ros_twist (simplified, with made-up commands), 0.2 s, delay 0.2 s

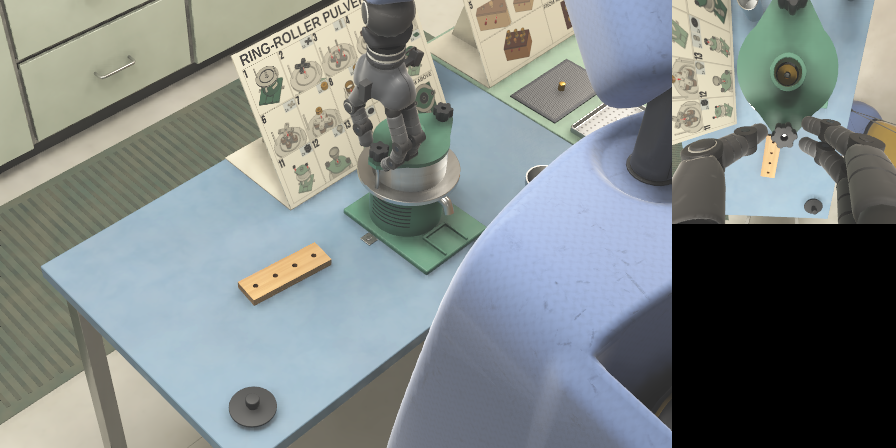R 708 -247 211, 0 0 -100, -99 -13 0, 42, tips 0 -33 177, 15 32 178, -15 31 178. Base. Camera -312 582 1360, 57 -41 -71, -58 -82 1

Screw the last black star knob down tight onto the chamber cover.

twist: {linear: {x: 0.000, y: 0.006, z: 0.000}, angular: {x: 0.00, y: 0.01, z: 1.79}}
gripper: {position: 0.043}
thumb: {thumb_x: 0.000, thumb_y: 0.000, thumb_z: 0.000}
index: {index_x: 0.000, index_y: 0.000, index_z: 0.000}
middle: {middle_x: 0.000, middle_y: 0.000, middle_z: 0.000}
cmd_vel: {linear: {x: 0.000, y: 0.000}, angular: {z: 0.00}}
